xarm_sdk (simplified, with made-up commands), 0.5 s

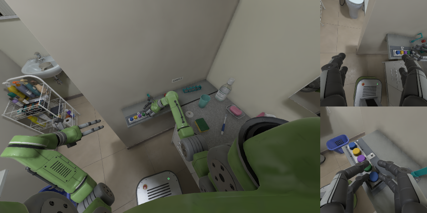R 575 -46 954, 28 65 -70, 91 -41 -1, 18, tips 18 -17 147, 18 17 147, -18 18 147, -18 -18 147. L 448 288 1077, 55 -25 -80, 8 -94 34, 126, tips 18 74 147, 18 -74 147, -18 -74 147, -18 74 147. Base. Head -16 53. Camera 104 -20 1622, 58 -17 -80, -28 -96 0
right.set_servo_cartesian([574.7, -45.7, 954.0, -179.3, -45.5, 65.5])
right.set_gripper_position(118)
right.move_thumb(18.4, -16.6, 146.5)
right.move_index(18.4, 16.9, 146.7)
right.move_middle(-18.4, 17.7, 146.9)
right.move_ring(-18.4, -17.7, 146.9)
left.set_servo_cartesian([448.2, 288.3, 1077.1, 157.0, -29.5, 16.5])
left.set_gripper_position(850)
left.move_thumb(18.4, 74.0, 146.6)
left.move_index(18.4, -74.1, 146.5)
left.move_middle(-18.4, -74.1, 146.5)
left.move_ring(-18.4, 74.1, 146.5)
base.move(0.0, 0.0, 0.0)
head.move(-16.0, 52.9)

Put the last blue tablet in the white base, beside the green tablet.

right.set_servo_cartesian([574.5, -46.2, 954.2, -179.2, -45.5, 65.5])
right.set_gripper_position(252)
right.move_thumb(18.4, -28.8, 146.5)
right.move_index(18.4, 29.0, 146.7)
right.move_middle(-18.4, 21.7, 144.6)
right.move_ring(-18.4, -22.7, 144.9)
left.set_servo_cartesian([448.3, 288.4, 1077.0, 157.1, -29.6, 16.5])
